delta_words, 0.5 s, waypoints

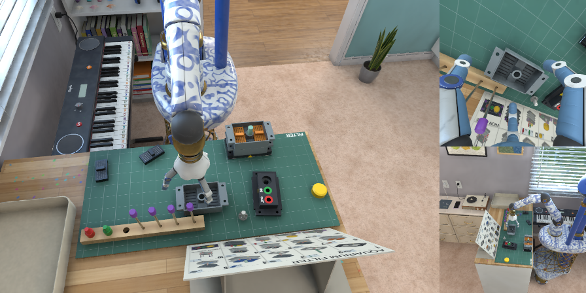R -58 764 430, 1 100 1, 99 -1 12, 125, tips 0 -82 146, 56 32 146, -56 32 147. Base. Camera 873, 2 81 59, 100 -2 0

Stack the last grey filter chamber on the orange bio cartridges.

R left 7 down 25 near 12 tipnear 1 close 4t500508500i500500500m500500500 B500500500
